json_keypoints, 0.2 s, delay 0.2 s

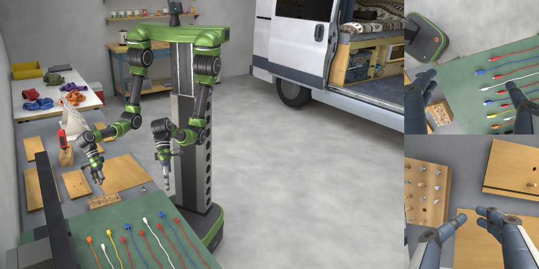R 576 -174 83, 0 -1 -100, -28 -96 1, 15, tips 0 -17 145, 12 16 147, -12 16 146. L 577 272 238, -3 4 -100, 82 57 -1, 125, tips 0 72 145, 12 -70 147, -12 -71 146. Base. Camera 1589 999 1045, -79 -43 -43, -47 88 -1
{"right": {"points": [575.8, -172.7, 203.2, 580.8, -156.5, 83.1, 571.1, -190.6, 83.3], "thumb": [0.0, -16.8, 145.3], "index": [11.5, 15.6, 146.6], "middle": [-11.5, 15.9, 146.4]}, "left": {"points": [580.9, 267.9, 358.0, 636.3, 314.0, 237.7, 517.5, 230.6, 238.7], "thumb": [0.0, 71.7, 145.3], "index": [11.5, -70.2, 146.6], "middle": [-11.5, -70.8, 146.4]}, "base": [0.0, 0.0, 0.000]}

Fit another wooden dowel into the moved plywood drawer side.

{"right": {"points": [579.7, -65.6, 205.4, 581.7, -47.6, 85.4, 578.8, -83.6, 85.4], "thumb": [0.0, -17.1, 145.4], "index": [11.5, 15.9, 146.8], "middle": [-11.5, 16.4, 146.4]}, "left": {"points": [580.4, 268.1, 357.9, 635.9, 314.2, 237.5, 517.0, 230.8, 238.5], "thumb": [0.0, 71.6, 145.3], "index": [11.5, -69.8, 146.6], "middle": [-11.5, -70.7, 146.5]}, "base": [-0.1, -0.1, 0.000]}
